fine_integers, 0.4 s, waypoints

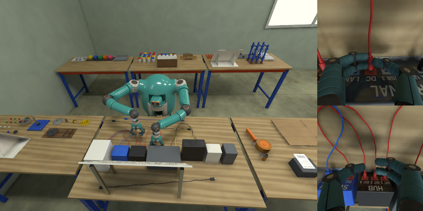R 474 -152 959, 5 0 -100, -10 100 0, 19, tips 0 -18 130, 12 18 130, -12 17 130. L 551 16 893, 5 0 -100, 9 100 0, 5, tips 0 12 129, 12 -11 130, -12 -10 131. Base. Camera 1312 119 1966, -78 -7 -63, -6 100 -4
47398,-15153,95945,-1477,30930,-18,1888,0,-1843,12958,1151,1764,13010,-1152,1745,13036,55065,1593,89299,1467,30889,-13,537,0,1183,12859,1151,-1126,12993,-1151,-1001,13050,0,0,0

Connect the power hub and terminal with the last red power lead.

47401,-15164,95944,-1476,30933,-15,1884,0,-1808,12886,1152,1702,12987,-1152,1731,13025,55550,1539,89276,1461,30883,-10,42,0,-370,11806,1152,181,12186,-1152,406,12223,7,-15,0
